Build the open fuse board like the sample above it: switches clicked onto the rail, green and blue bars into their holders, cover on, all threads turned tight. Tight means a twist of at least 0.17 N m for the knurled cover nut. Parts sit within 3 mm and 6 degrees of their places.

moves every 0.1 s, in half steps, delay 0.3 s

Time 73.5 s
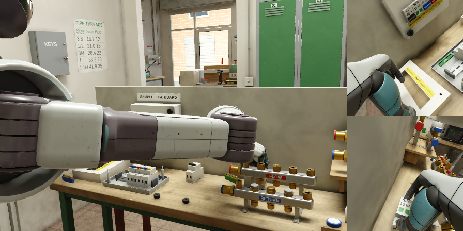C511 R576619551516595527585501448030t521521654i523588655m509556578e534554437 L396606600500600500438500422047t521489654i521396655m508446593e275529534

R405462519500466500500e510478488
R403466521500464500500e508482492
R401472521500464502500e504488496
R399476521500464502500t505527494i502477494e502490500
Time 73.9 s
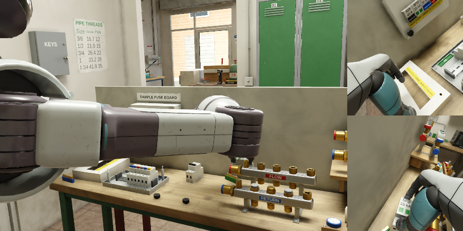C511 R561607554511595530593501463030t521521654i523588655m509556578e537550434 L396606600500600500438500422047t521489654i521396655m508446593e275529534

R399472523500462502500e500488504
R399478521500462502500e498492506
R399480521500464502500e496492508
R399480521500464502500e492492514
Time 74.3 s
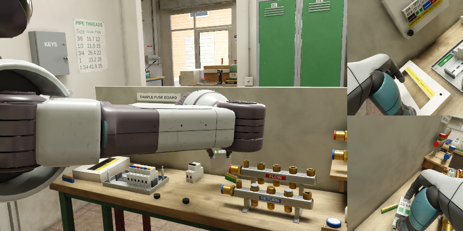C511 R542602558504595531599500485030t521521654i523588655m509556578e538546433 L396606600500600500438500422047t521489654i521396655m508446593e275529534

R397484521500462502500e491494516
R397484523500462500500e489494518
R399486523502462500500e487494520
R399488521500464502500e487496522
